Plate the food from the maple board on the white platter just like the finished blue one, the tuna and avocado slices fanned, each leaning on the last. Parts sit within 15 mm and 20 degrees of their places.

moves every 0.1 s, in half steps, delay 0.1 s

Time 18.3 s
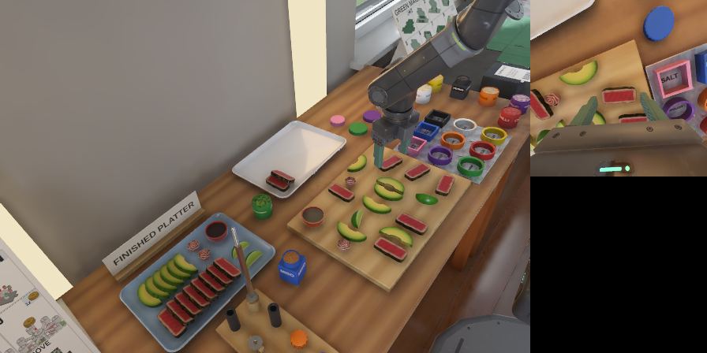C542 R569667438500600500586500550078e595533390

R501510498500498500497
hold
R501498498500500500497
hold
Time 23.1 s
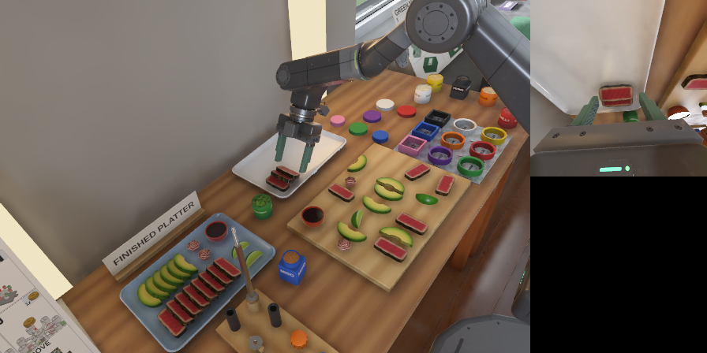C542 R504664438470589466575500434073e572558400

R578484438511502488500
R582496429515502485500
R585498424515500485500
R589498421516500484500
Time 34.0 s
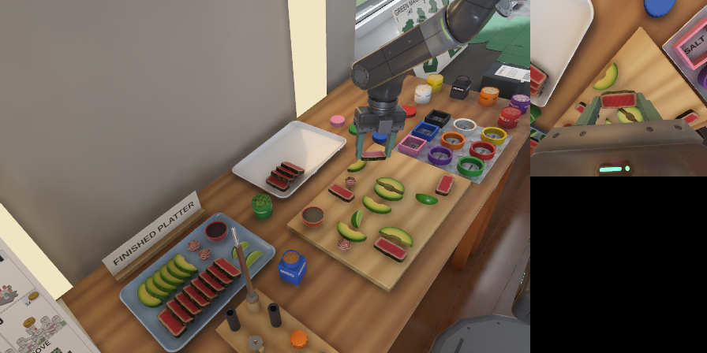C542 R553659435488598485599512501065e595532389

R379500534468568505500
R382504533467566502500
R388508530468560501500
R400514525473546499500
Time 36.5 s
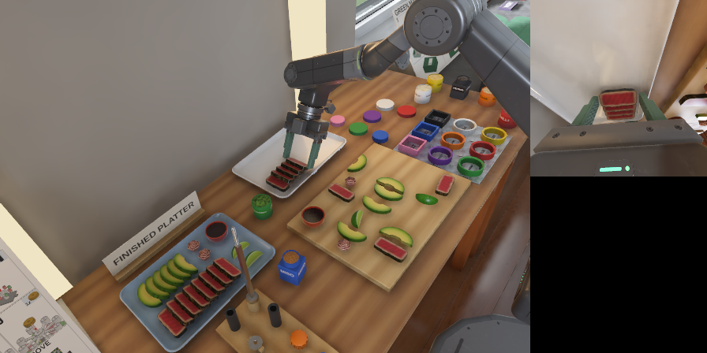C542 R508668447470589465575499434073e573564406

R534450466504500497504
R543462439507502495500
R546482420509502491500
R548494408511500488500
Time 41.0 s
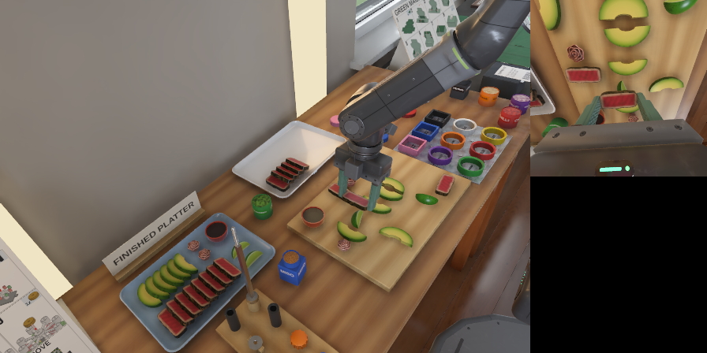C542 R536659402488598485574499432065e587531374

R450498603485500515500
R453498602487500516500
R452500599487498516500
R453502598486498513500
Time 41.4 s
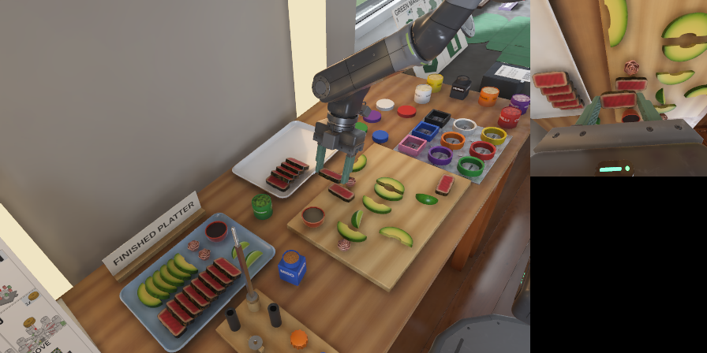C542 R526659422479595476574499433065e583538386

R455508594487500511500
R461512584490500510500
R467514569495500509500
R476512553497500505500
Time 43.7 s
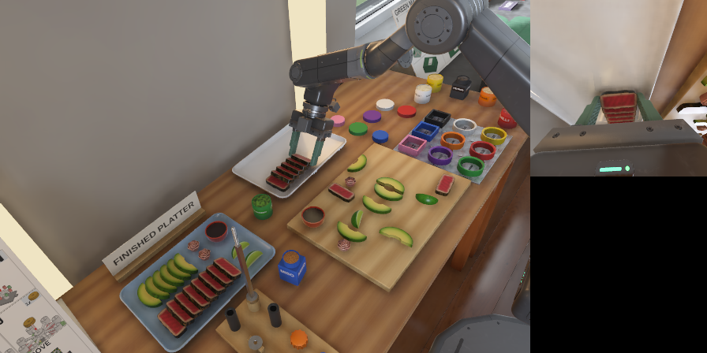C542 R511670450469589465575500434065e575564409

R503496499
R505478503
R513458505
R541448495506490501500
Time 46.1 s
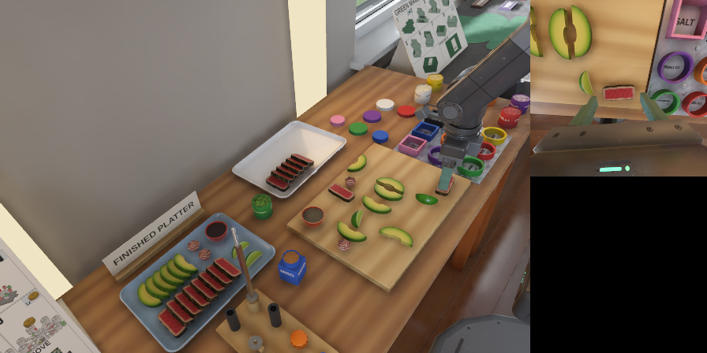C542 R596663413500600500555500583078e610520376

R500536500498502499496
R498536499
R499522497
R501510498
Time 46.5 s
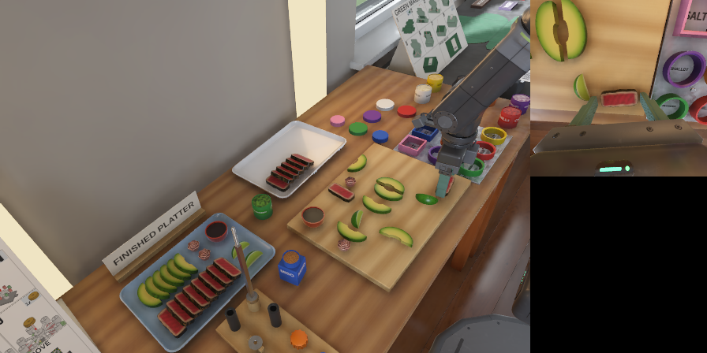C542 R595669413500600499556500583074e604524382

R503502499502500501497
hold
R501498498500500500497
hold
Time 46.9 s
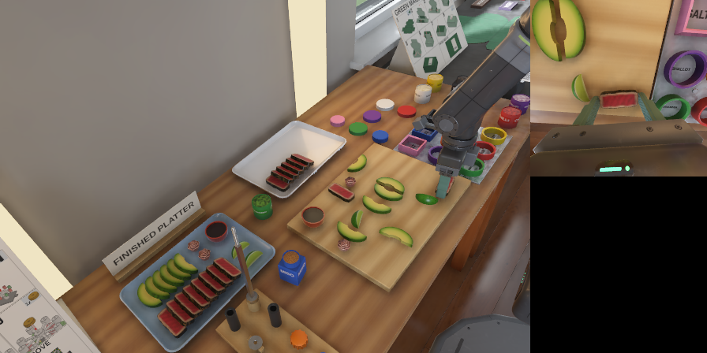C542 R596670413500600500556500583068e604524382

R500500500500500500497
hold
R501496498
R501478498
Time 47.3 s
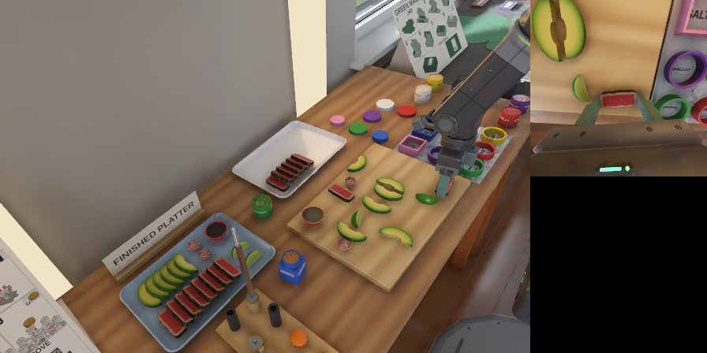C542 R595670413500600500556500583066e604524382

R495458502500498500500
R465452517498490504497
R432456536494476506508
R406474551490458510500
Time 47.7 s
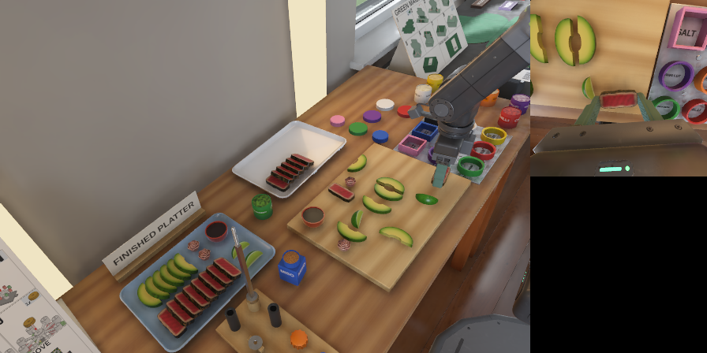C542 R590661416499600499551502586067e609521377

R391490557489442517508
R387498561488434521500
R387498561489432524508
R388500559492432527500
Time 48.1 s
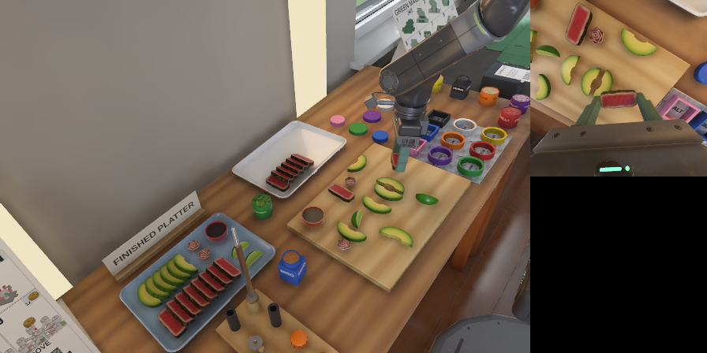C542 R564659430488598485503515599066e599529387

R389500558495432529500
R390500556497434530500
R394500556499438531500
R397502555501442532500
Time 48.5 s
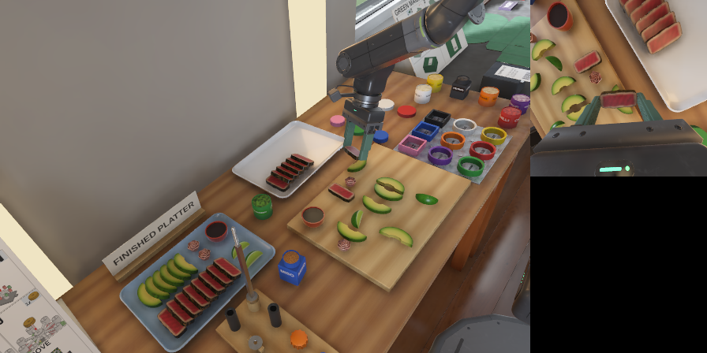C542 R542659441479594475458514589065e592538396

R403506552501448532500
R414514544500460525500
R429516538502474517500
R446514528501488510500
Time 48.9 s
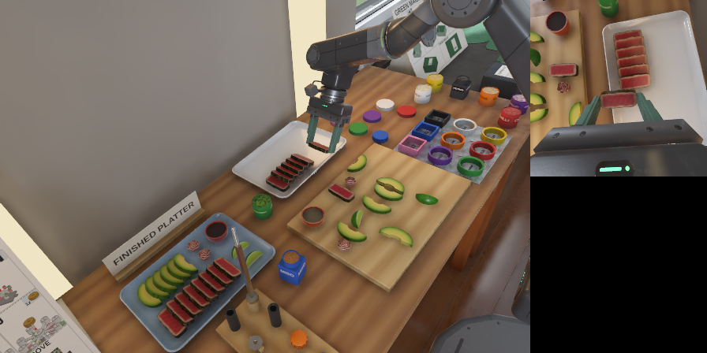C542 R520662453471589465426502568065e581557408

R465510517
R485506507502500501500
R495502502502500501500
R501498498
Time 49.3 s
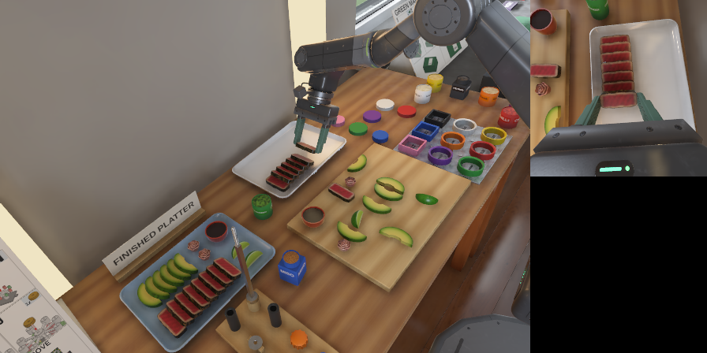C542 R515664455469589465425500566065e578562410

hold
R501500498
R499512497
R498524495
R498528495
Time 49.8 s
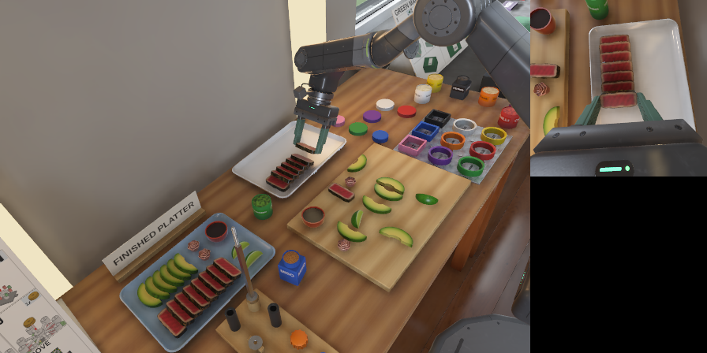C542 R515666455469589465425500566065e577563410

R500522496
R501512498
R501506498500500500510
R501502498500500500508
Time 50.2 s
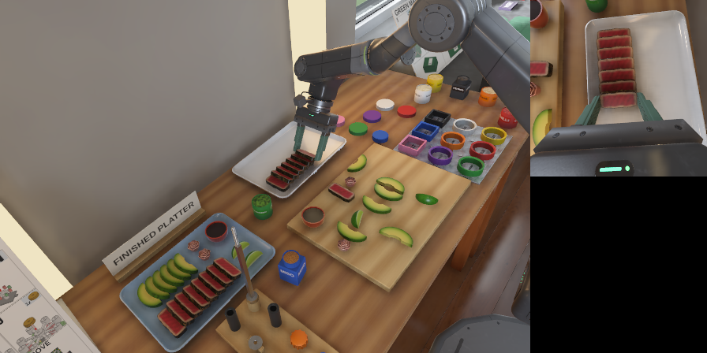C542 R515670455469589465425500567065e577565411

hold
hold
hold
hold
hold
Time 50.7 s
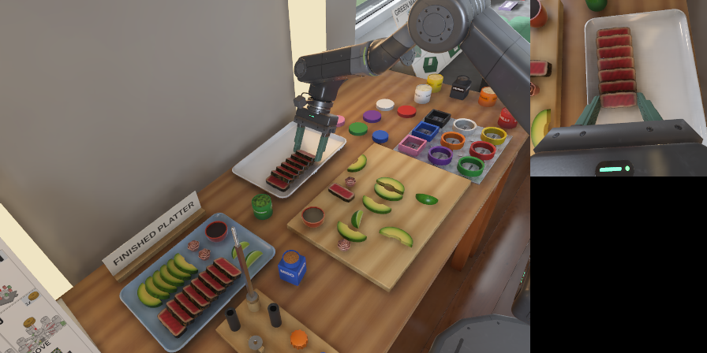C542 R515670454469589465425500567073e576565411

hold
R503496499
R505478503
R510460503
R520450481506502494500
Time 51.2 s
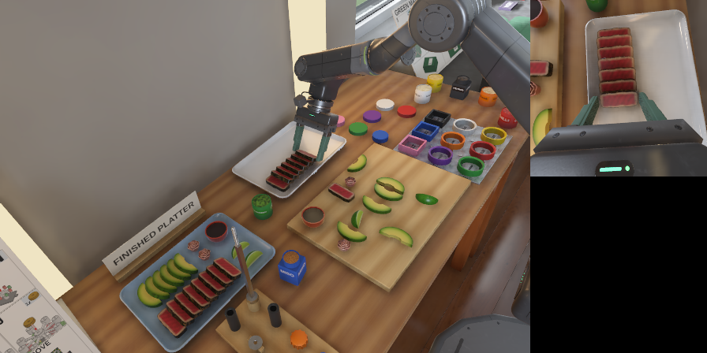C542 R515669455469589465425500566073e577564411

R530452453512504486504
R534464425520504481500
R535484407524506477500
R536498397526508473500
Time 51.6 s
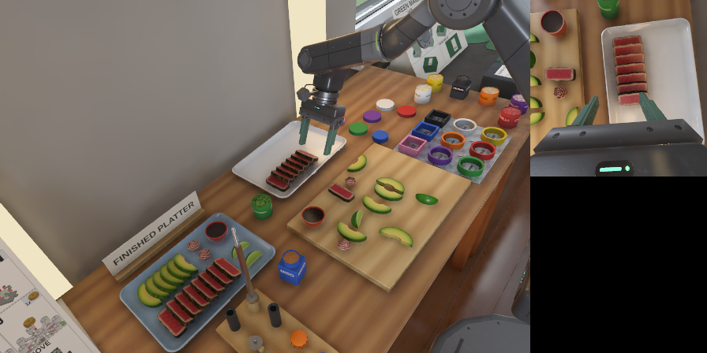C542 R522659444478595476427501569077e581546395

R539504396527508471500
R538510402525508475500
R534512414522506480500
R528512436514504487500
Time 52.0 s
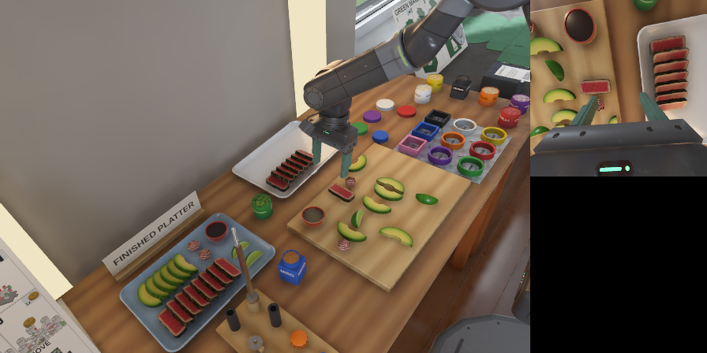C542 R529660424494600494432501573077e580538381

R521510457
R512506479501500498500
hold
hold
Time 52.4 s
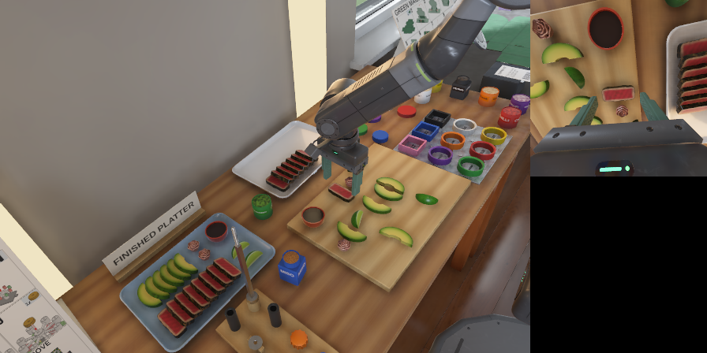C542 R533663414500600500433500574077e580535374

hold
R503518499498500499497
R503534499498500499496
R502534501
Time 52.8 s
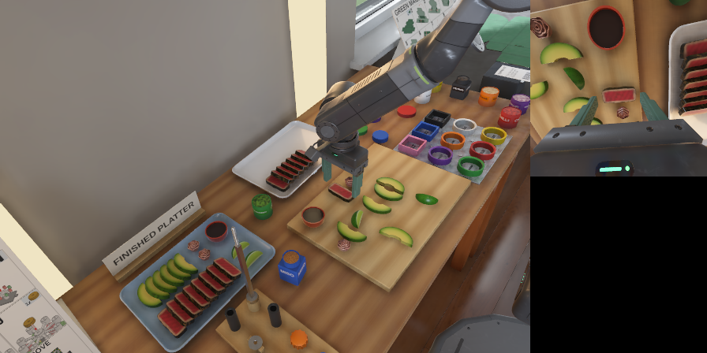C542 R533667414501600499433501574076e578537375

R502522501
R503510499500500500497
hold
R503498499502500501497
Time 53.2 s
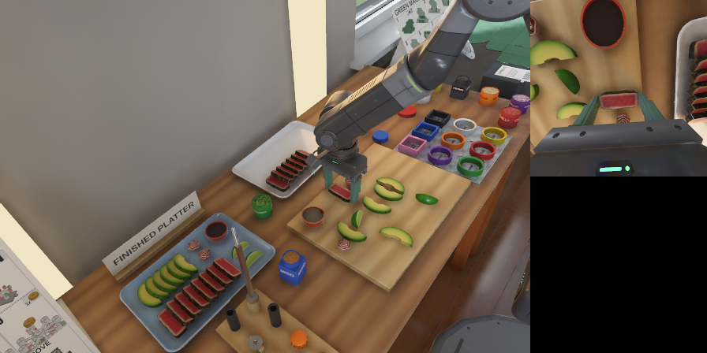C542 R533670414501600499433501574070e576539376

hold
R501498498500500500497
R500498500
hold
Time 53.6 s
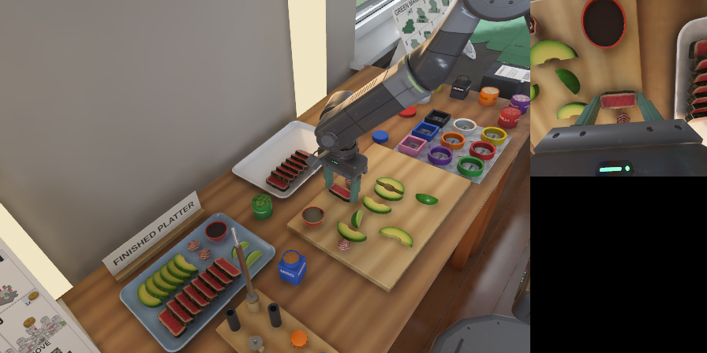C542 R533670414501600500433500574066e576539376

R503496499
R503480499500500500497
R501462503499504502496
R497454519496526503508
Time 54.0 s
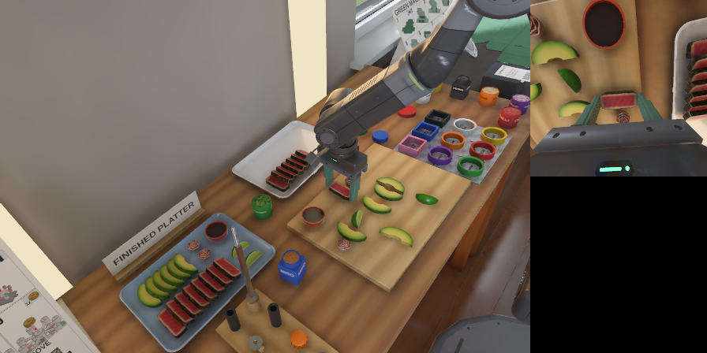C542 R533666414500600500434500575065e579537375

R491458534493552505500
R489472542490570506508
R490484540488578505500
R489492537486582504500
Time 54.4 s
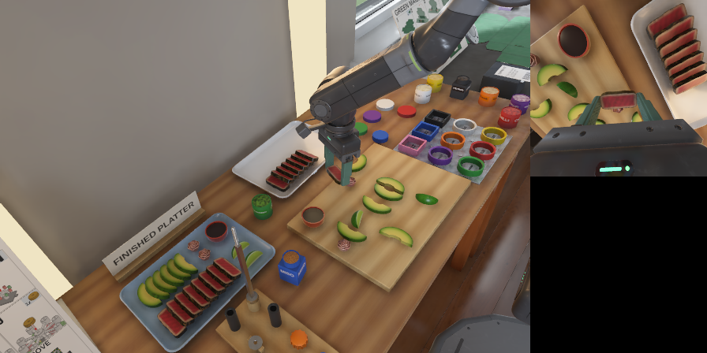C542 R531660421496600494469504595064e581536378

R490496535485584503500
R490498535484582500500
R490498535482582499500
R491500538480582498500
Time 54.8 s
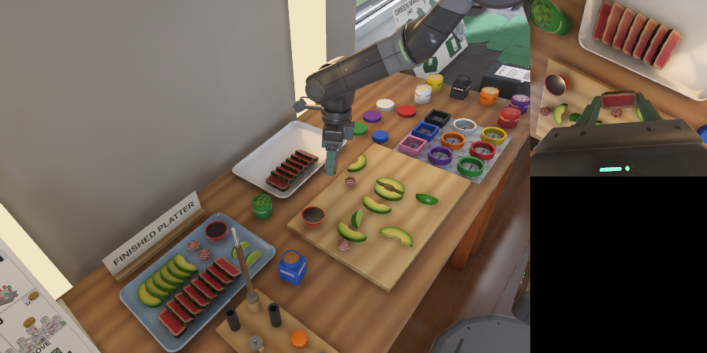C542 R528659430489599487530515594064e582539385

R491500538479582497500
R489498537478580495500
R490500535476580494500
R490500535474580493500
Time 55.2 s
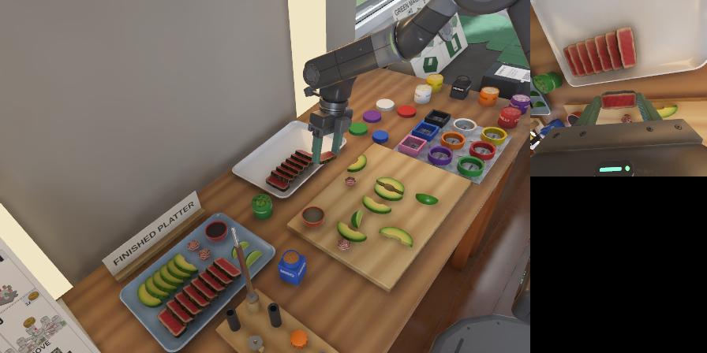C542 R525659439481596479583527549064e582544394

R491502536474580490500
R490502535473578487500
R490504535471578486500
R490506535469578485500
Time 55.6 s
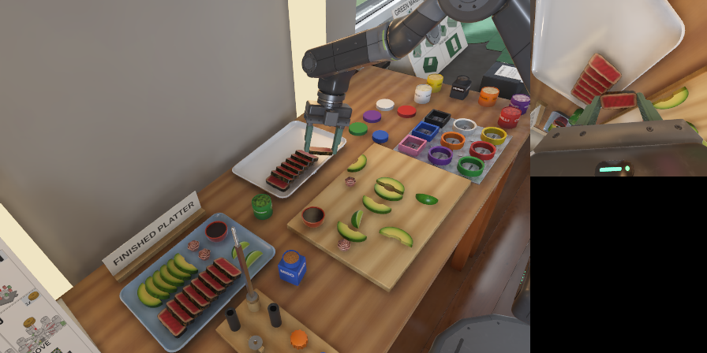C542 R523660447476593472597522489064e581550402

R490506535469574485500
R489508537471566486500
R489508537477556488500
R491510534484536491500
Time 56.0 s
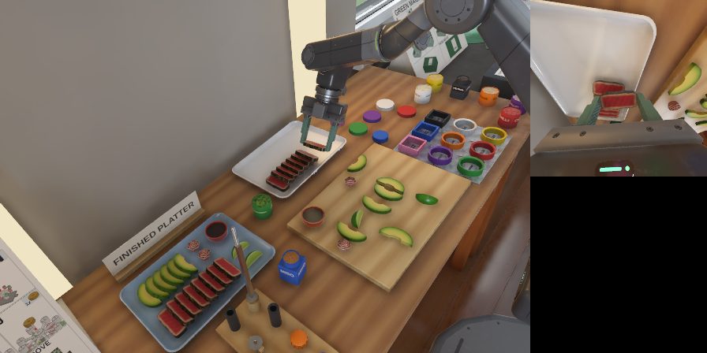C542 R520662455470589466580504440064e581558409

R492508527491518495500
R497504514496508498500
hold
R501498498
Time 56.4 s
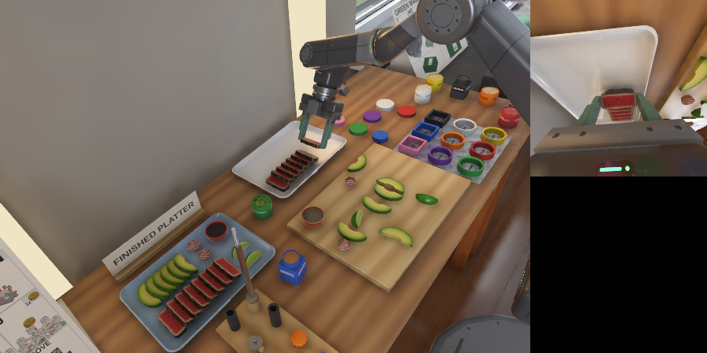C542 R519664459469589465575500433064e580562412

hold
R501502498
R500514496
R497526494
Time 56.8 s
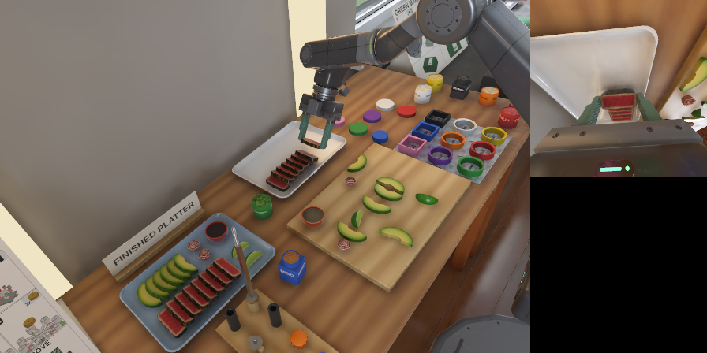C542 R519665459469589465575500434064e580563412

R497526494
R499520497
R501512498
R501508498500500500510
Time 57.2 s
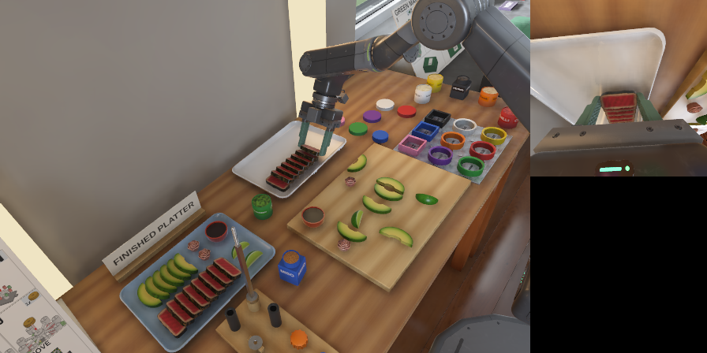C542 R518670459469589465575500434064e579565413

R501502498500500500509
hold
hold
R501494498
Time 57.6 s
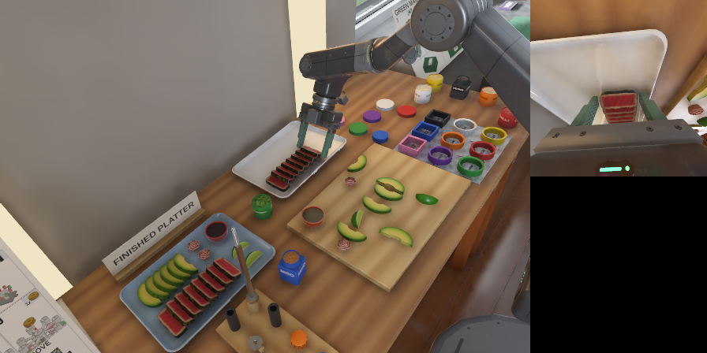C542 R518670459469589465575500434074e578566413

R505478503
R511460504504494502500
R527454497516472504500
R540458485531448506510
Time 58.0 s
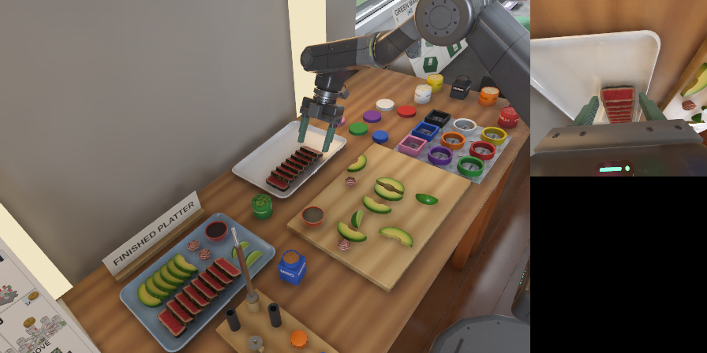C542 R521664459471590467580504441073e581560411

R547474473537430507500
R548490467538422505500
R547500464536418501500
R548502462535416499500
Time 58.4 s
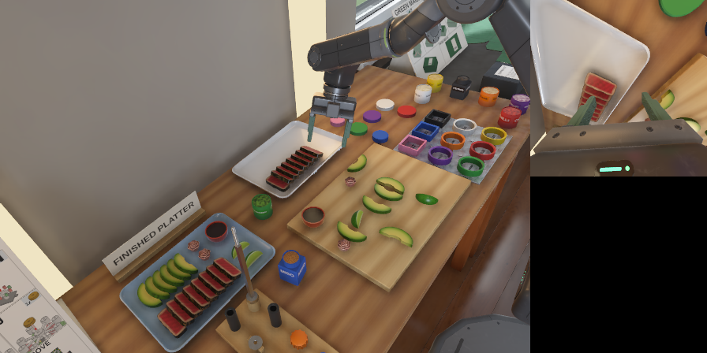C542 R531661453482596480598517496083e584549402

R548504462532414495500
R547504464530416491500
R543504467524424490500
R541504468517434489500
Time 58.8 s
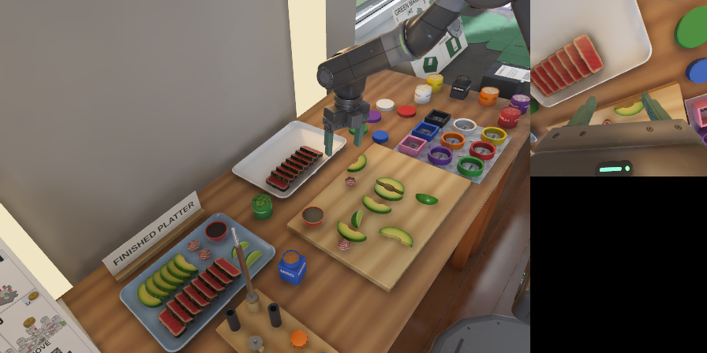C542 R541662445495600494582507557083e585541393

R536502472511454492500
R529502477507474495500
R519502486
hold
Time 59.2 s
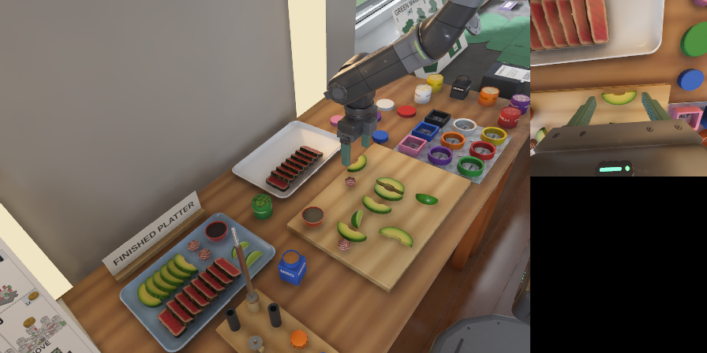C542 R547663441500600500567500575083e586538389

hold
hold
R501516498
R501534498500500500497
R501534498
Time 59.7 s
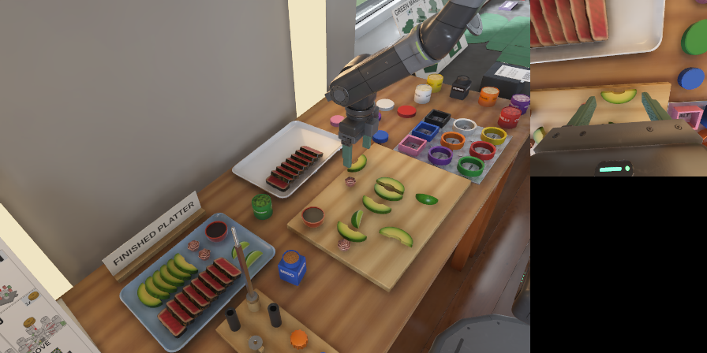C542 R547664441500600500567500574083e586538389

R501522498
R503508499500502500496
R503502499500502500497
hold
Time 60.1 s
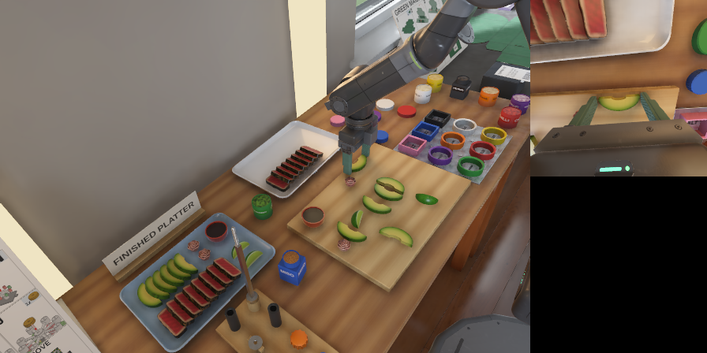C542 R547670440500600500567500574079e583541391

R501500498500500500497
hold
R501498498500500500497
hold
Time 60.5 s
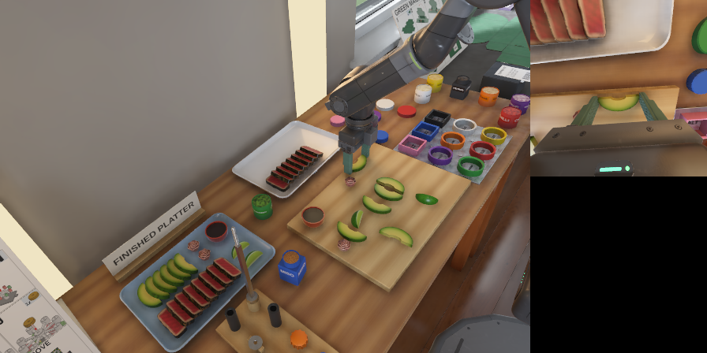C542 R547670441500600500567500574074e583541391

hold
R501498498500500500497
hold
hold
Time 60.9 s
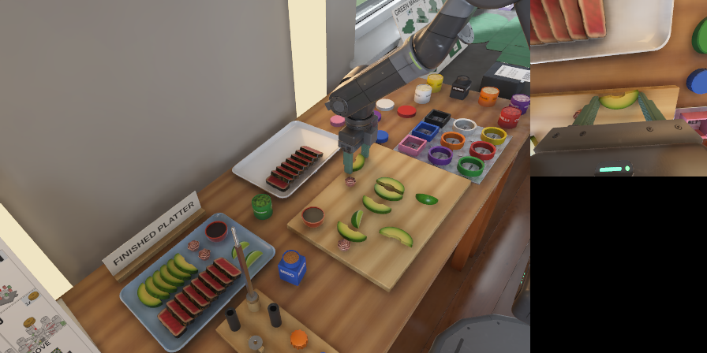C542 R547670440500600500567500574070e583541391

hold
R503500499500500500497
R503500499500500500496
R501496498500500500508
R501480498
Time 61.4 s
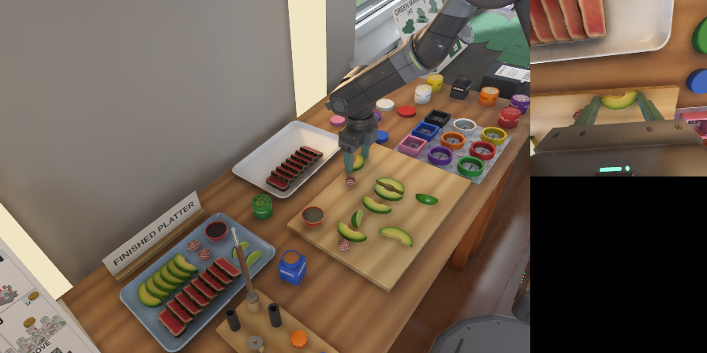C542 R547670440500600500567500574068e583541391

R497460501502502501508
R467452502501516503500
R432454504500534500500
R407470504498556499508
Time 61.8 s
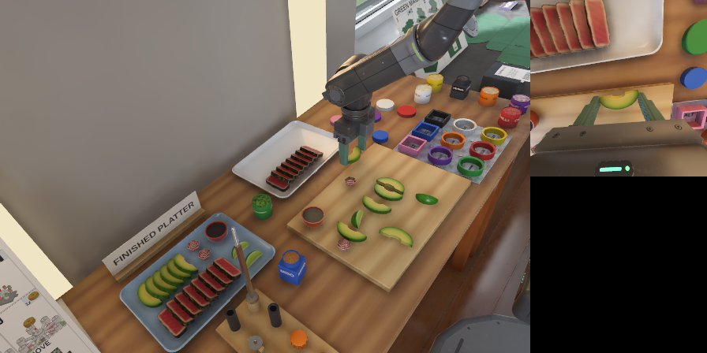C542 R540661441500600500576500565070e584539388

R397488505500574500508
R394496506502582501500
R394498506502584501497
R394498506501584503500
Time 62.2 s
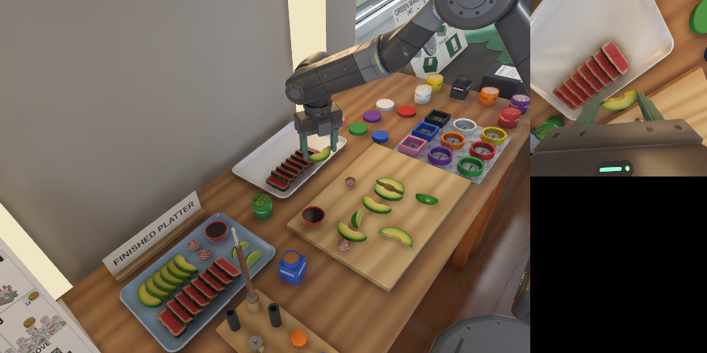C542 R520659442501600500598499519068e575546388

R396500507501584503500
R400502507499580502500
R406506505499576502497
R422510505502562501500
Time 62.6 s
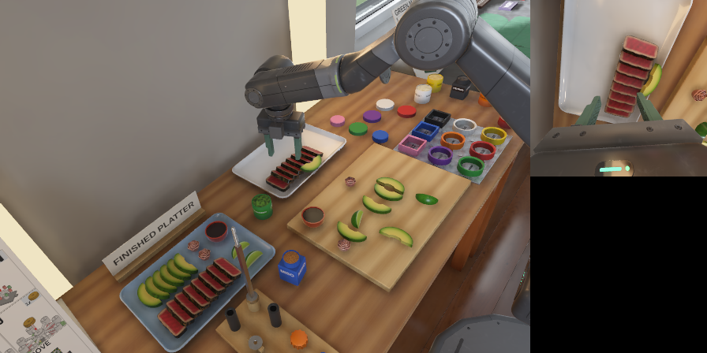C542 R497660444500600500591500459063e563560389

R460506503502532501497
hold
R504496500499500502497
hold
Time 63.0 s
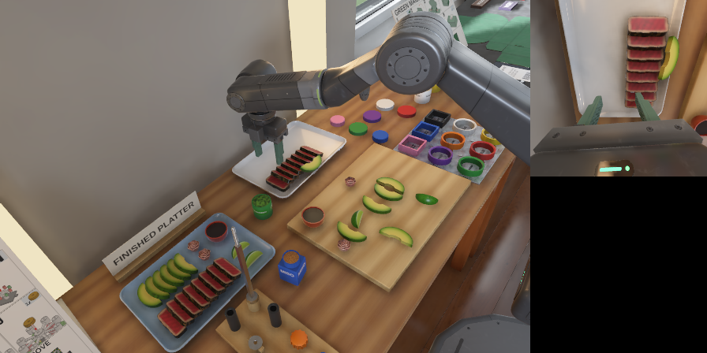C542 R489661444500600500581500441057e557570390

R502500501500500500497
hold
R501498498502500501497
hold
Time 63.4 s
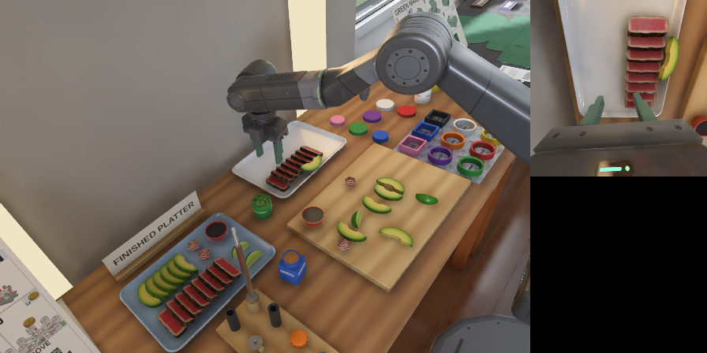C542 R489661444500600500581500441051e557570390

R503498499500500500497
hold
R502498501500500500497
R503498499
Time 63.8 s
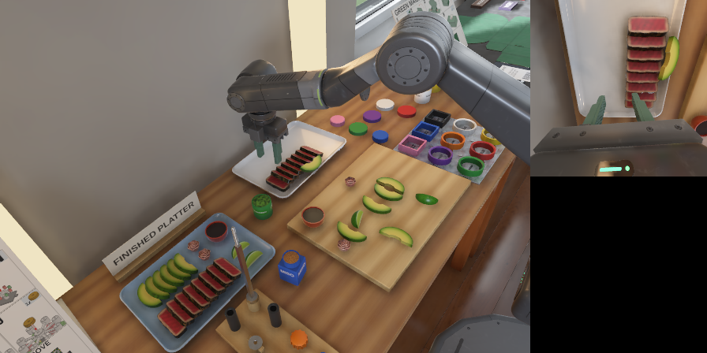C542 R489661444500600500581500441045e557570390

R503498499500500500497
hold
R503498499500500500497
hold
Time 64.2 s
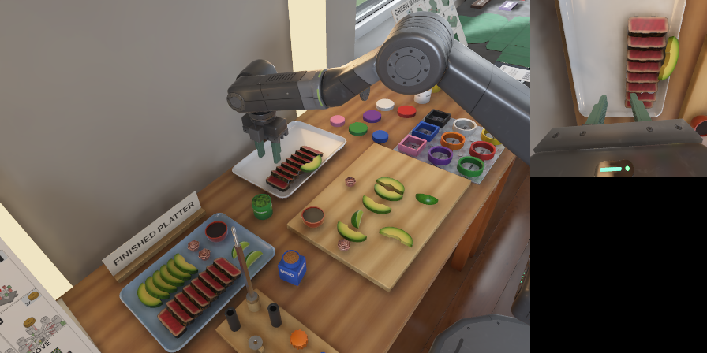C542 R489661444500600500581500441039e557570390

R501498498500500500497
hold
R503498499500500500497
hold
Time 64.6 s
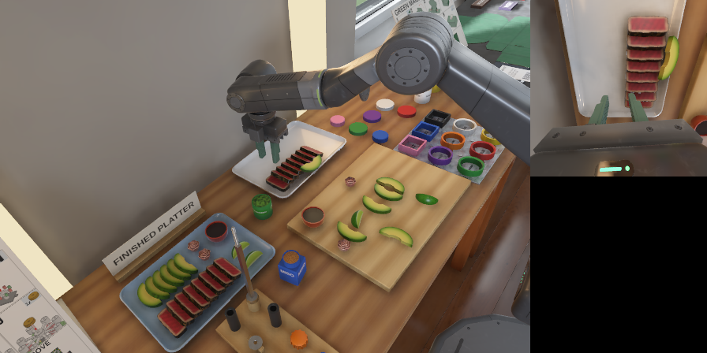C542 R489661444500600500581500441033e557570389

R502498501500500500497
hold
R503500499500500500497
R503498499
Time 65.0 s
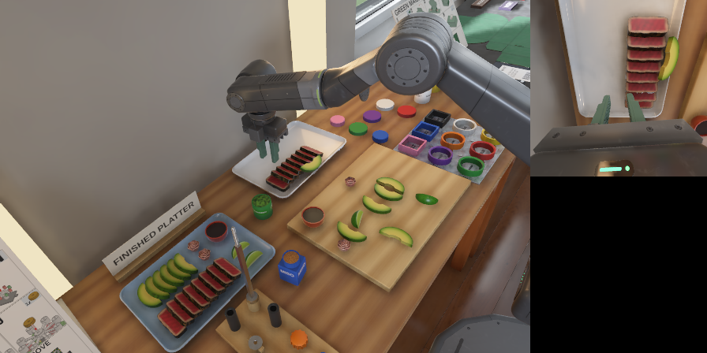C542 R489661444501600500581500441027e557570390

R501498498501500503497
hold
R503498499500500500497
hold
